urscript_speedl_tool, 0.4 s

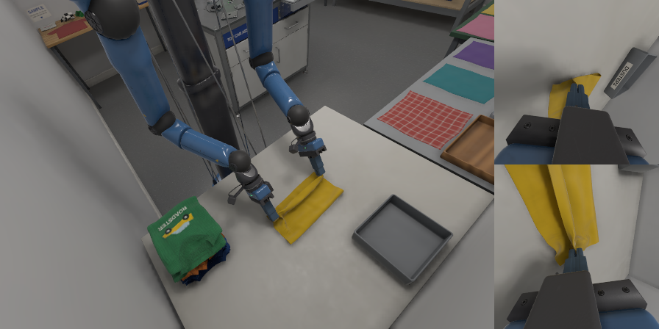R -33 757 363, 39 77 -51, 47 -64 -60, 2. L 153 756 530, 29 76 -58, 56 -63 -54, 1. Base. Camera 796, -13 78 61, 99 16 0

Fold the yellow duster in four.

speedl(in_tool([0.001, -0.004, -0.001, -0.01, 0.01, 0.01]), a=5) # right
rq_move(255) # right
speedl(in_tool([0.003, -0.006, -0.001, -0.01, -0.01, 0.00]), a=5) # left
rq_move(253) # left
set_base([0.000, 0.000, 0.000])
